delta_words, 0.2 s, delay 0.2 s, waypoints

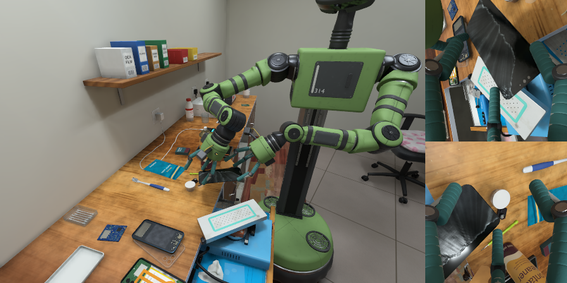R -59 425 549, -52 85 -4, -85 -52 -7, 80. L 68 413 559, -81 58 -6, 22 41 89, 78. Camera 1350, -1 48 88, 100 2 0

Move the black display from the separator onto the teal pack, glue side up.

R right 1 tipaway 0 close 11 L left 1 up 1 ccw 1 close 8
